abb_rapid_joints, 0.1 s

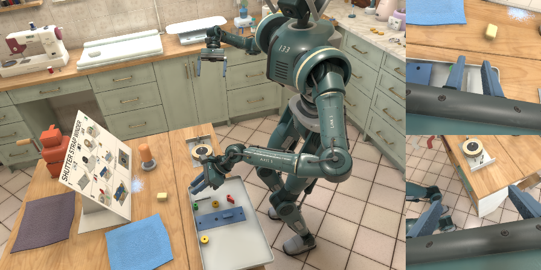R joints -3 58 20 131 -79 82 -40, 352 -244 229, 29 68 -68, 95 -29 11, 110. L joints 29 62 -46 109 29 -47 -133, 545 308 80, 76 -8 -65, -10 -100 1, 28. Torso joints 420. Base. Camera 548 1052 880, -7 -79 -61, -98 18 -13
T_ROB_R: MoveAbsJ [-3.2,58.1,20.3,131.2,-79.4,82.1,-39.9], vmax, fine, tool0;
T_ROB_R: g_MoveTo 110.0;
T_ROB_L: MoveAbsJ [29.5,61.6,-46.1,109.4,28.8,-46.7,-132.8], vmax, fine, tool0;
T_ROB_L: g_MoveTo 27.8;
Set_torso [420.0];
Set_base [0.0,0.0,0.0];

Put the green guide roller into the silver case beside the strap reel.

T_ROB_R: MoveAbsJ [-3.0,58.3,20.3,131.1,-79.3,82.2,-39.8], vmax, fine, tool0;
T_ROB_L: MoveAbsJ [26.5,61.1,-44.1,105.7,24.8,-45.2,-129.8], vmax, fine, tool0;
Set_torso [418.5];
